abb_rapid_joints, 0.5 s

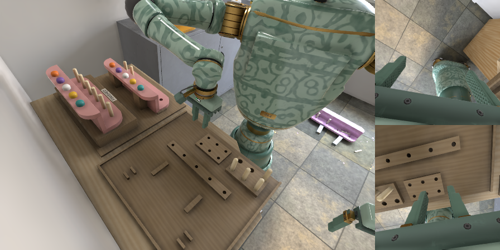R joints 114 54 -115 132 118 -91 124, 351 -217 160, 0 -1 -100, -36 -93 1, 36. L joints 76 49 -74 95 114 -112 81, 498 278 111, 0 0 -100, 0 -100 0, 110. Torso joints 368. Base. Camera 797 -83 638, -63 -25 -74, -42 91 5
T_ROB_R: MoveAbsJ [113.6,53.8,-114.8,132.1,118.0,-90.7,124.1], vmax, fine, tool0;
T_ROB_R: g_MoveTo 36.4;
T_ROB_L: MoveAbsJ [75.6,48.7,-74.2,94.8,113.5,-111.8,80.6], vmax, fine, tool0;
T_ROB_L: g_MoveTo 110.0;
Set_torso [368.3];
Set_base [0.0,0.0,0.0];

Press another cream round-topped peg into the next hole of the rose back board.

T_ROB_R: MoveAbsJ [111.2,28.2,-110.7,121.0,119.5,-85.3,135.6], vmax, fine, tool0;
T_ROB_L: MoveAbsJ [75.6,48.8,-74.2,94.8,113.5,-111.8,80.5], vmax, fine, tool0;
